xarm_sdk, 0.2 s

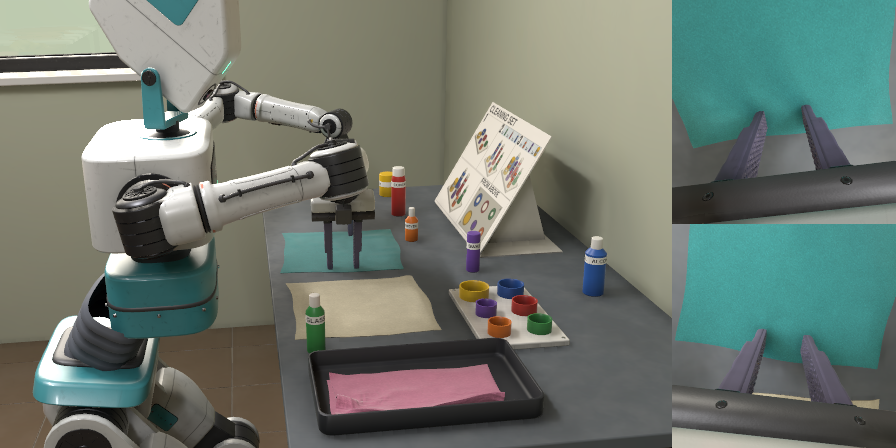R 399 167 16, 2 24 -97, 100 -7 0, 45. L 415 381 14, 0 0 -100, -100 7 0, 45. Base. Camera 201 -1476 654, 11 94 -32, 99 -12 -2
right.set_servo_cartesian([398.5, 166.6, 16.1, 179.9, -14.2, 86.0])
right.set_gripper_position(296)
left.set_servo_cartesian([414.6, 381.0, 13.5, -179.9, 0.2, -94.1])
left.set_gripper_position(300)
base.move(0.0, 0.0, 0.0)

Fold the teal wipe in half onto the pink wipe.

right.set_servo_cartesian([398.6, 166.6, 14.0, 179.9, -14.3, 85.9])
right.set_gripper_position(263)
left.set_servo_cartesian([414.5, 381.0, 11.6, -179.9, 0.2, -94.1])
left.set_gripper_position(260)
